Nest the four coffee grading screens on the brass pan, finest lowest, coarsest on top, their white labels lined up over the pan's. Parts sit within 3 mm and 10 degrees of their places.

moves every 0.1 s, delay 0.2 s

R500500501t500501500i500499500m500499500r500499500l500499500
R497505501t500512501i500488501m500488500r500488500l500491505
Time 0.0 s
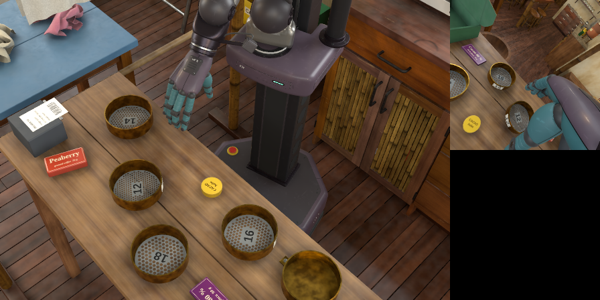C551 R484729464500600500447500415096t515488623i521606624m504606625r487607622l472604602e535643560

R492513500499500501500t500511501i500487501l500492504
R485526501498502502500t500515501i500487501m500488500r500489500
R479537501496503504500t500513500i500488500m500488500r500489500l501490504
R474547503494505506500t500513500i500488500m500488500r500488500l500487502
R471552504492505507500t500512500i500490500m500488500r500488500l500487501
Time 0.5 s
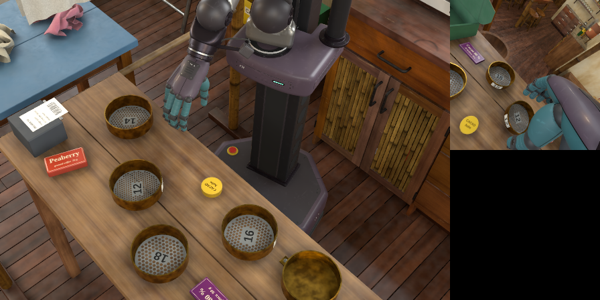C551 R481734464499600499446498416075t515502624i521591626m504593625r488594622l472594607e534643558

R470556505492505507500t500512500i500489500m500488500r500488500l500490500
R470557506492505507500t500510500i500488500m500488500r500488500l500490499
R470558506493505507500t500509500i500489500m500488500r500488500l500495500
R470558507494505507500t500502500i500494500m500495500r500495500l500496500
R473557506494504506500t500503500m500496500r500496500l500497500
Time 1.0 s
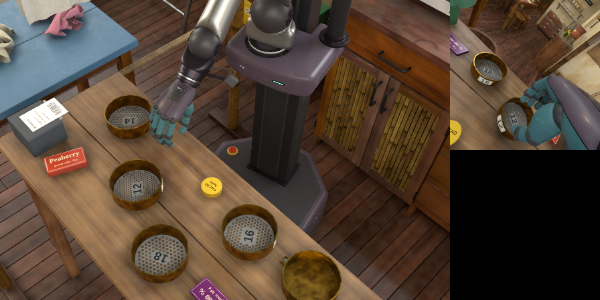C551 R470756464490599490441486420038t515520624i521573626m504574625r488575622l473575609e527644544

R476556505495504505500t500499500i500499500m500499500
R482550504496503504500t500507499i500496499m500497499
R488542503t500501500i500499500m500499500
R493529502t500508498i500497499m500498499
Rt500499500i500502500m500501500
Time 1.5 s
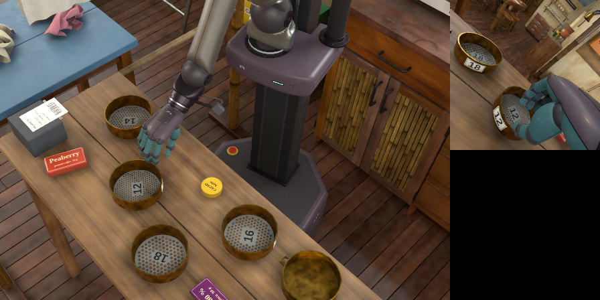C551 R460778466482597484439476425027t515525624i521567625m504568625r488569622l472571609e511653523

Rt500499500
R500502501499500500500
hold
hold
R500501501r500498500l500499500
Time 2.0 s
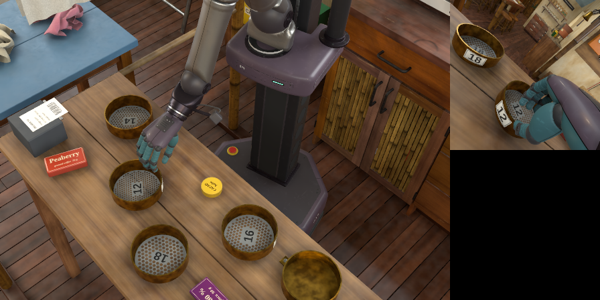C551 R458783466481597483438475425028t515525624i521568625m504569625r488569622l472571609e506657516

R500511501t500504500i500496500m500496500r500495500l500495500
R500523501r500495500
R499531501i500496500m500496500r500494500l500495500
R499532501t500503500i500496500m500496500r500494500l500495500
R500526501t500503500i500496500m500496500r500494500l500495500
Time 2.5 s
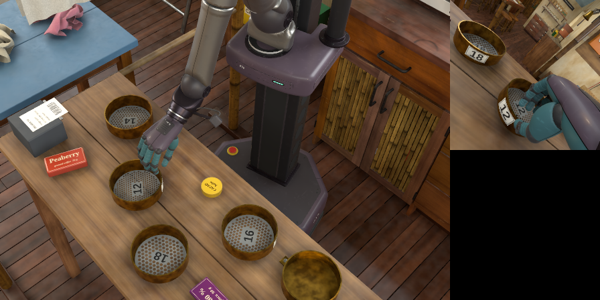C551 R458787466481597483438475425021t515528624i521565625m504565625r488564622l472567609e504660514

R501518501t500503500i500496500m500496500r500494500l500495500
R500510501t500503500i500495500m500496500r500494500l500495500
R500506501t500503500i500496500m500496500r500494500l500495500
Rt500503500i500495500m500496500r500495500l500495500
R500502501t500504500i500499500m500496500l500495500
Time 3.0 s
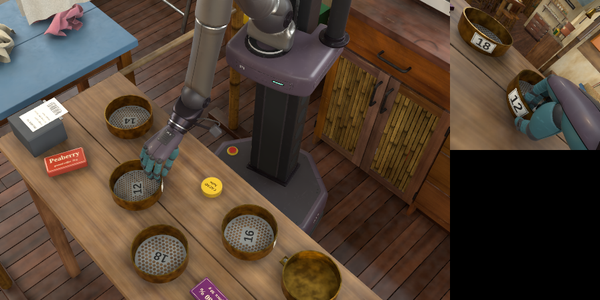C551 R458796466481597483438475425012t515532624i521559625m504560625r488555622l472560609e499667507

Rt500504500i500501500m500496500l500496500
Rt500504500m500495500
R501500501t500504500m500495500
Rt500504500
Rt501510497i500493498m500499499r500499500l501499500
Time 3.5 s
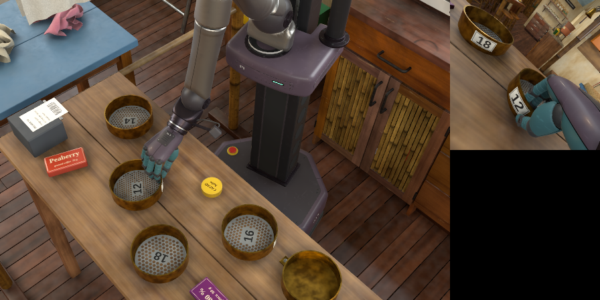C551 R458797466481597483438475425004t515537624i521559626m504553625r488551622l472553609e498668506

Rt502522490i499486495m500497497
Rt504531484i499481492m501494495
Rt503528485m501493496l500498499
Rt501524488i499483493r500499500l500497499
Rt499517492i499486494m500495498
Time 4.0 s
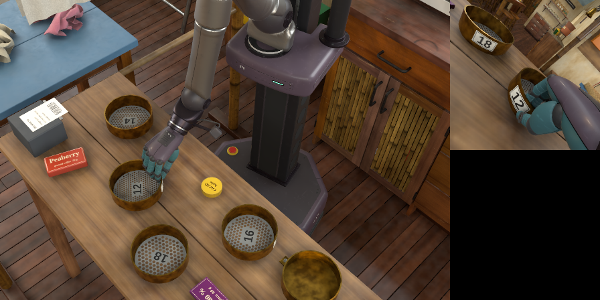C551 R458797466481597483438475425000t517542623i521557625m504551624r488550622l473554609e498668506

R500498502i499486495
Rt499521491i499484494m500494498
R500498502t498518492i499487495m500496498
hold
hold
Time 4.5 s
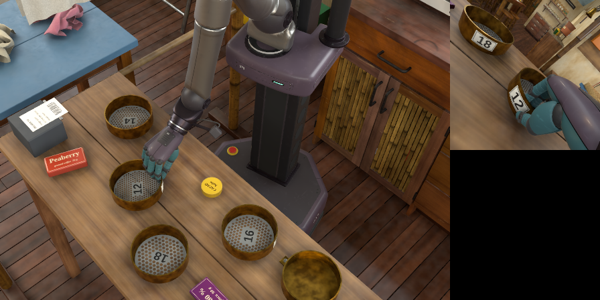C551 R458797466481597483438475425000t518541623i522557625m505550624r487550622l473553609e498668506

R501491501
R503483500
R512474498500499500500
R524470494500498500500
R540468488501495500500t498522490i498485494m500496498
R552469483501492500500t499525488i498484493m500495498l500497499
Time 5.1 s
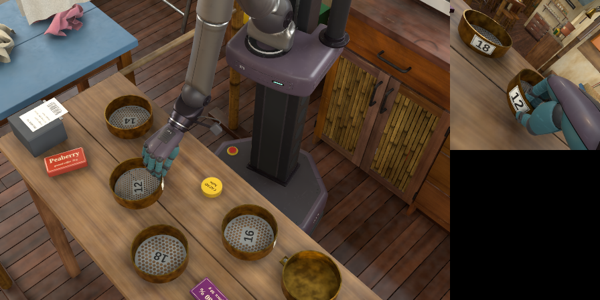C551 R459793466482597483438475425000t518541623i522557625m505550624r488550622l473553609e500665509

R559472477501489499500t499528486i498482492m500494497
R563475474501487498500
R564478471502486498500t499526486i501482492
R564480469502486498500t498525487i503482492
R564483466502487498500
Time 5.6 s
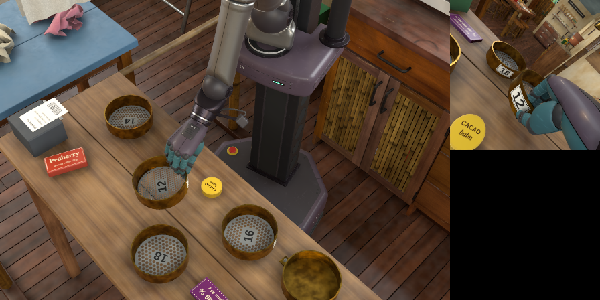C551 R478782458485597483446477419000t518543623i517556625m504550624r488549622l472552609e515655515

R564485465502487498500
R563487463502487498500t493526486i496484493l498497499
R563487462501487498500
R562488461501488498500
R563490461501488498500t494524487i500482492l500497499
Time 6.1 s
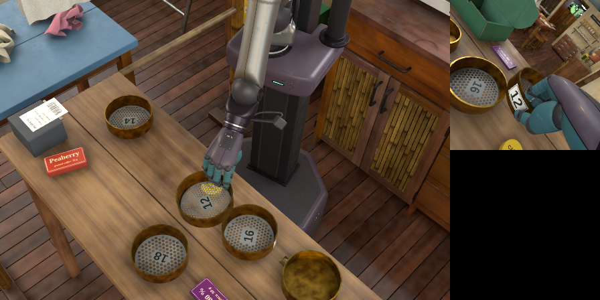C551 R504776445491598484462482409000t521542623i523556625m504549624r488550622l474552609e528652518

R562491460501488498500
R562493460501488498500
R562494460501489498500t494524488i502481492l501499500
R562496460501489499500
R562498460500490499500t493524488
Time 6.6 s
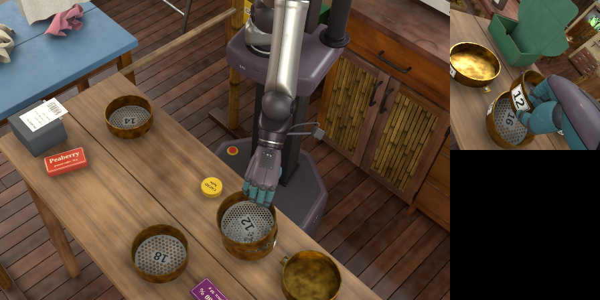C551 R529773428496599486477485404000t518544623i518556625m504550624r488550622l472550608e541654514

R559500462500491499500t492525487i499482492
R553504467500494499500
R545508473500496499500
R533512482t493524487i503481491
R522513489
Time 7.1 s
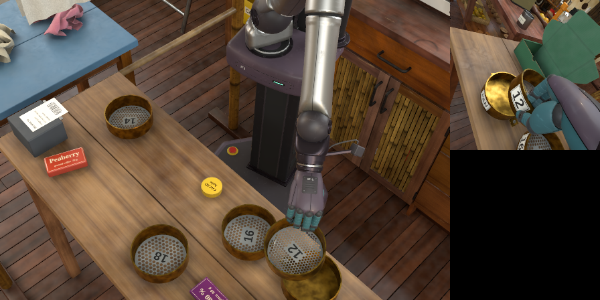C551 R553773412500599488489488401000t517543623i517556625m504550624r488550622l472551609e557662508

R511510496499499500500
hold
R501501501
Rt492524487i503480491
hold
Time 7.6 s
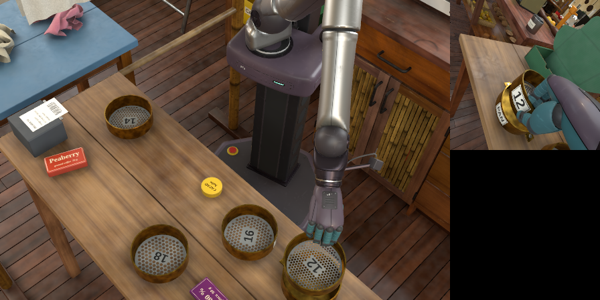C551 R562778407501599488491489401000t517543623i516555625m504550624r488550622l472551609e564668504

hold
R499501502497495504500t490525486i499484493l498497499
R498504503496490506500t489526486i498486494m500495498
R498508503496490506500
R498510502
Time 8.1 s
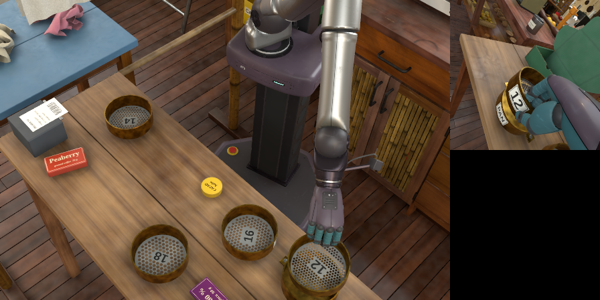C551 R562778407501599488493488401000t519542623i522555625m504549624r487550622l474552610e563668503

R500511500i499484493m501495497l499498499
R499512499
R499510498
R497508497498500501500
R498507498496500502500
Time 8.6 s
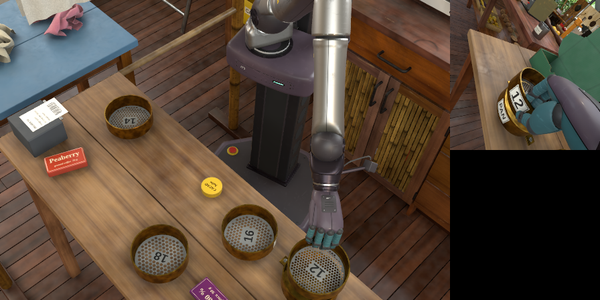C551 R561783407497599485502485401000t518542623i521555625m504549624r487550622l473552609e557668499

R499507500495500503500
R500508502493500503500
R501509502492500504500
R501509503492500503500
R501508504493500503500i499485493l499496499
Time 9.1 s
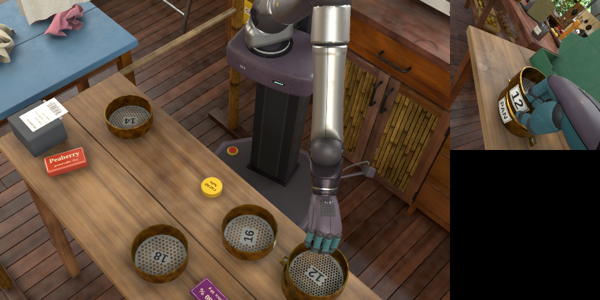C551 R561786406494598481502481402000t518542623i522555625m504549624r487550622l473552609e557671497

R501506505
R501505504
hold
Rt489525487l502498499
hold
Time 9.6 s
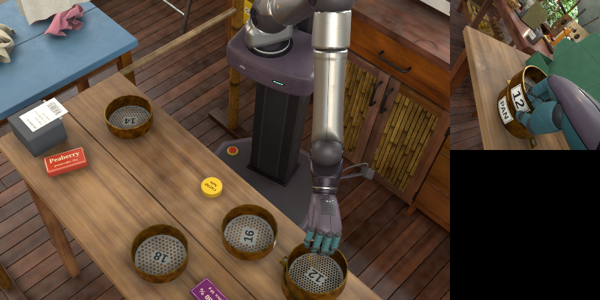C551 R561788406491596473503473404000t518542623i523556625m504550624r487550622l471551609e557673495

hold
R502498503l502496498
R501493503501500501500
R501489503505501501500
R500485502509503501500
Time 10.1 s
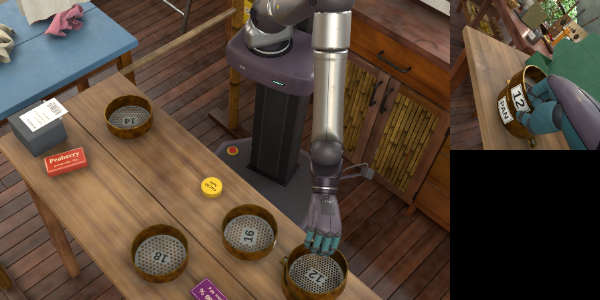C551 R561788406491596472503472404000t518542623i523557625m504550624r487550622l472552609e558673495

R500482502512504501500
R500481500513504501500
R501481500513504501500
R501480500512504501500
R501484500
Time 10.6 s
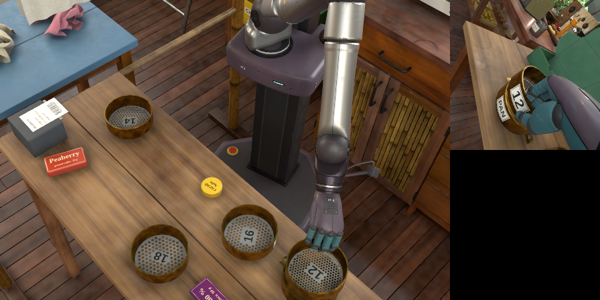C551 R561784407489598485499485401000t518542623i523556625m504550624r487550622l473552609e568672501

R501489501
hold
hold
hold
hold
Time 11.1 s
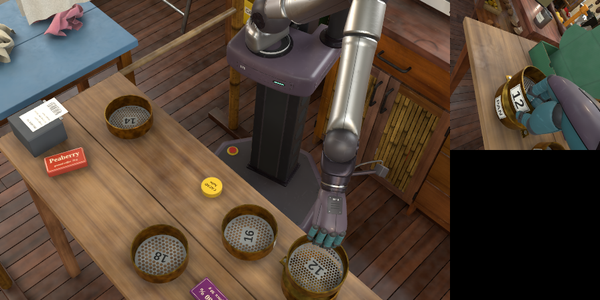C551 R561780407489599496496496400000t518542623i523556625m504550624r487550622l473552609e580676506

R499503501498501500500m500495498l502495498
R498507501497502500500
R498511501
R498512500
R498510498
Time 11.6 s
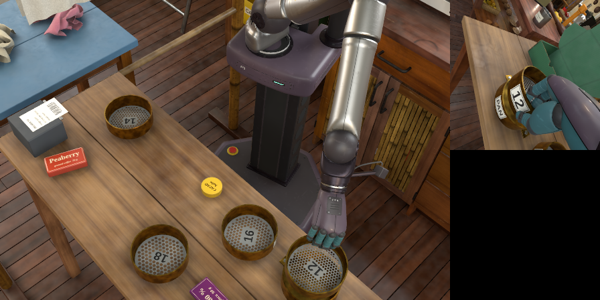C551 R561781407488599495495495400000t518542623i523556625m504550625r487550622l473552609e580676506

R498508497498500500500
R498507498496500501500
R498507500494500502500
R500508502492500504500
R501508504492500504500
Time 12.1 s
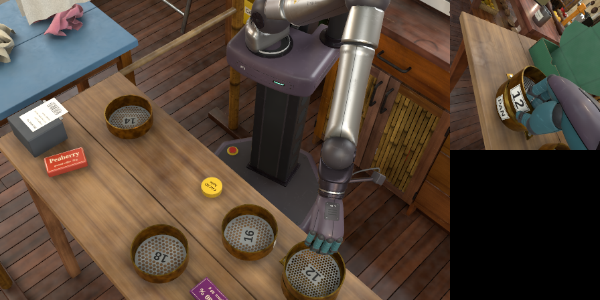C551 R560785406488599493494492400000t518542623i523556625m504550625r487550622l473552609e579678503

R502508505492500504500
R502506505493500503500
R501504504
hold
hold
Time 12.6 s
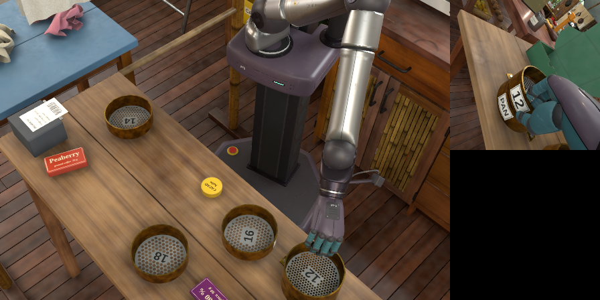C551 R561789406484597484495483402000t518542623i523556625m504550625r487550622l473552609e579679502

Rm501495497
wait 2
Rt495513495i498492497m500497499l501498499
Rt500499500i500499500m499500500l499500500
R500498502t500498500i500502500m500502500r500502500l500502500
R500495502t500496500i501504500m500504500r500504500l498505500
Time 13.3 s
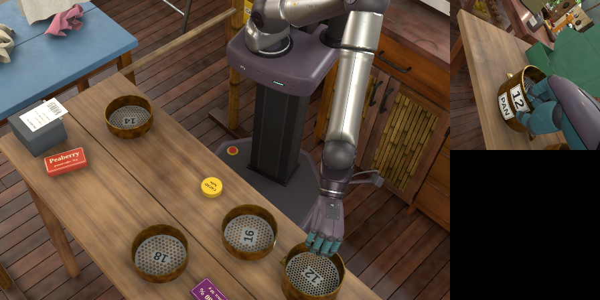C551 R561789406483597483495481402000t518542623i523556625m504550625r487550622l473552609e578679502

R500487502t498489500i501511500m500512500r500516500l500514500
R498476502t497484500i500514499m500516500l500517500
R490465507t497488501i498511500m500512500l500512500
R479459513i498502500m500508501r500507499l500506500
R464465524500501500500i498497500m500503500
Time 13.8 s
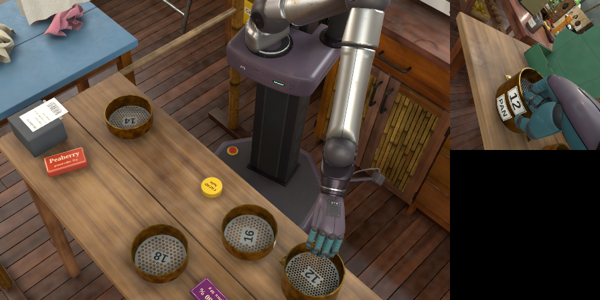C551 R561786406483597482495481402017t517531624i523567626m504561625r487562622l472565609e579678504

R453474534
R446485543500501499500r500501500
R444490547500501499500
R445493550499501498500
R447494552
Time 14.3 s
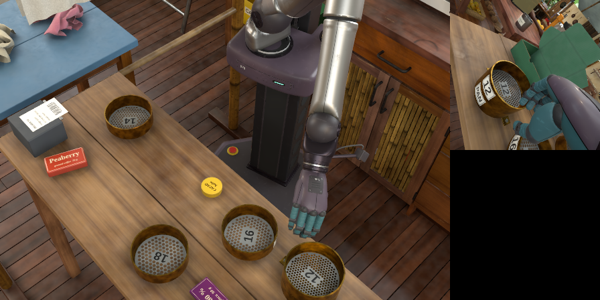C551 R547774416483597482494481402028t515525625i521568625m504568625r487569621l472571609e565663510

R448496553499501498500
R448497554499501498500
R449499555499502498500
R449500556
R450501556499502499500
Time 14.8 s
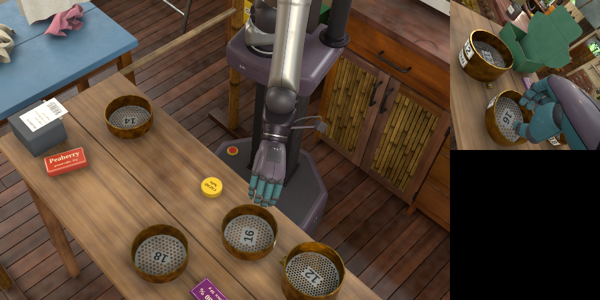C551 R526773436485597481492480402028t515525625i521568625m504568625r487569621l472571609e539652518

R450502557499502498500
R451503557
R451504558499502498500
R452504558
R452504559499502498500
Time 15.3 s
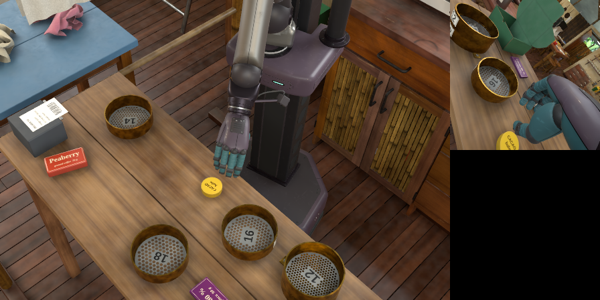C551 R505773457486597480489478403028t515525625i521568625m504568625r487569621l472571609e524648528

R453504559
R453505559499501498500
R454506559499501498500
R454506559499502498500
R454507559
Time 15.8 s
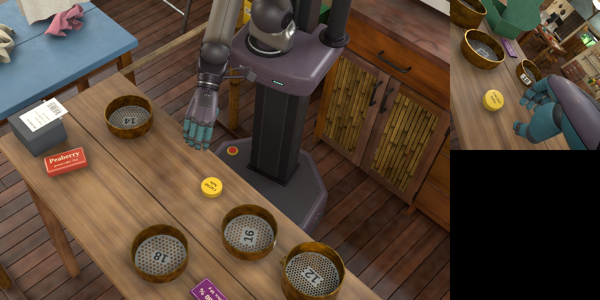C551 R486775480488597478486477404028t515525625i521568625m504568625r487569621l472571609e513647536

R454507559500502498500
R454507559
R454507560500501498500
R454508559499501498500
R454508559499502498500
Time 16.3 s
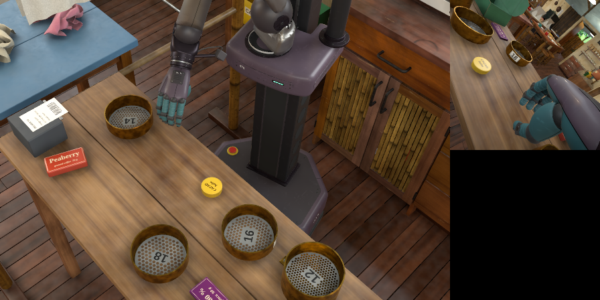C551 R469777500489597477484476404028t515525625i521568625m504568625r487569621l472571609e501650541

R454509557
R456510553
R463511545
R471511534
R482508521
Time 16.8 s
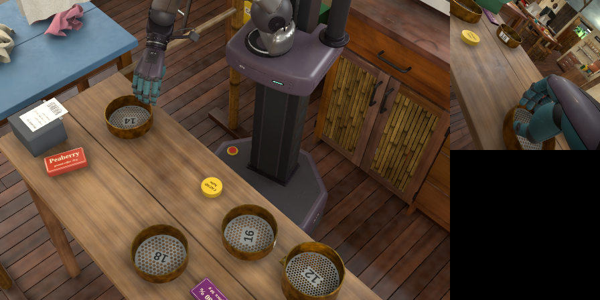C551 R449780525491597476481475405028t515525625i521568625m504568625r487569621l472571609e486657547

hold
hold
hold
hold
hold
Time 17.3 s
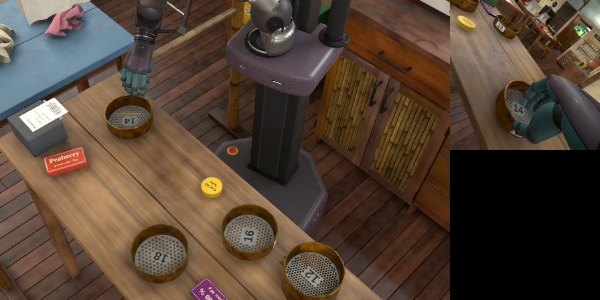C551 R441784534491597476481475405028t515525625i521568625m504568625r487569621l472571609e479662549

hold
hold
R501500499
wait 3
R501511501t500506500i500496500m500496500r500496500l500495500
R501522501
R501530501i500496500m500496500r500496500l500495500
R501531500t500505500i500496500m500496500r500496500l500494500
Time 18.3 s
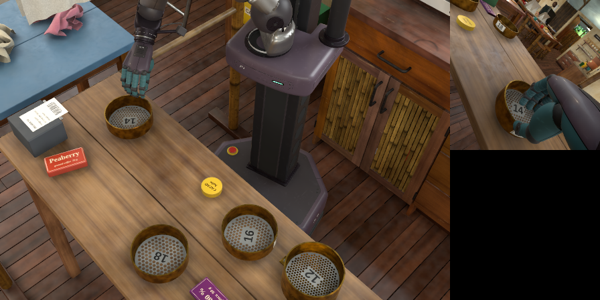C551 R441784534491597477481475405027t515526625i521568625m504568625r487568621l472570610e478663549

R502525500t500505500i500496500m500496500r500496500l500494500
R502517500i500496500m500496500r500496500l500494500
R501510501t500505500i500495500m500495500r500495500l500494500
R500505500500500500500t500505500i500495500m500495500r500496500l500494500
R501503500t500505500i501500500m500495500r500495500l500494500
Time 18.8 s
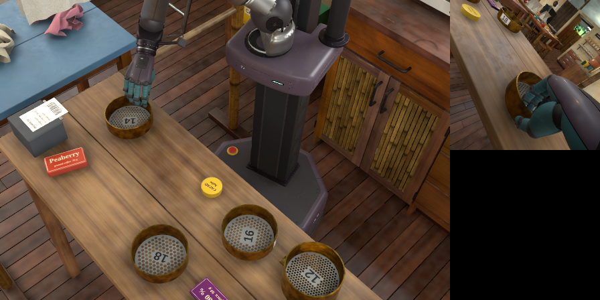C551 R442795534491597476481475405011t515534625i521561625m504561625r487562621l472560610e470670550

R501502500t500505500i500501500m500495500r500495500
Rt499500500m500495500r500495500
Rm500495500r500495500
Rt501514495i500492498m501498499r500497500l500500499
R501500501t503526489i499486495m501497497
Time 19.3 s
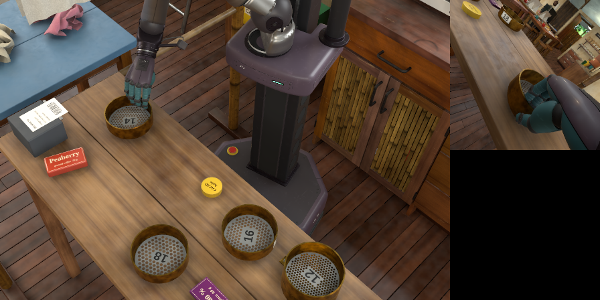C551 R442797534491597477481475405003t515539625i521560626m504554625r487554621l472553610e468672550

Rt504535482i499482492m501495495
Rt503531484m500493496l501498499
R501499500i499482492m500492496
Rt501527485i499481492r500499500
R501498500
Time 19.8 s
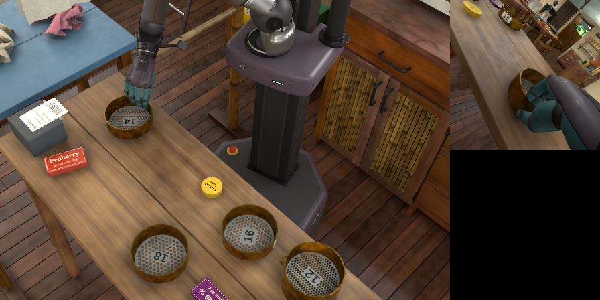C551 R442797534491597477481475405000t517545623i520559625m504552624r487552622l473554609e468672550

R501491500t500526486
R501483497
R502476486
R503472472
R505470455499501500500
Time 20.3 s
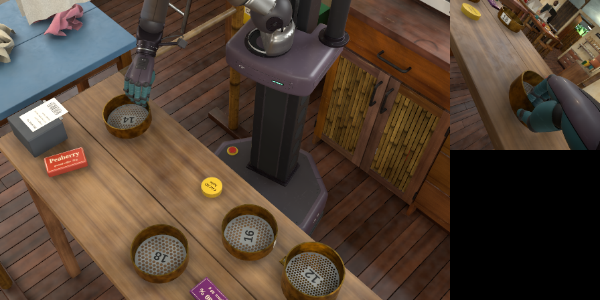C551 R442794533492597477481476405000t518546623i517559625m504552624r487551622l473553609e470670549

R506469443t498525487i502480492l500499500
R509470435499502500500
R511472431499502500500
R513474429499503500500
R515476429499503500500
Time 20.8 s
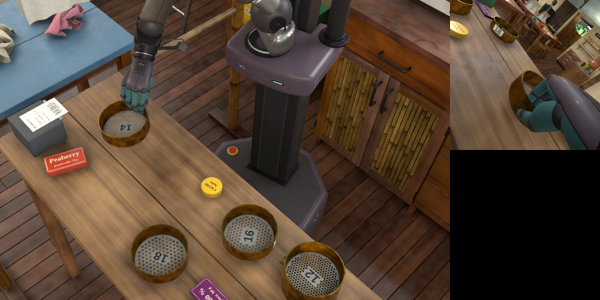C551 R443783514492597477479476405000t517546623i517558625m504552624r487551622l472553609e482661542

R517478429500504500500t497525487l500498499
R519479429500505500500
R521480429500505500500
R523480429499506500500t496525487i503480491
R525481430499506500500
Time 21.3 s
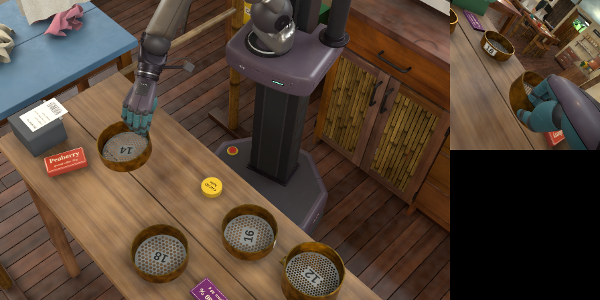C551 R449775485492597478474477406000t517545623i516558625m504552624r487551622l472552609e496654535

R528482430499506500500
R530484431500507500500
R532484432500507500500t495525487i504479491
R535485434500508500500
R538486435500508499500
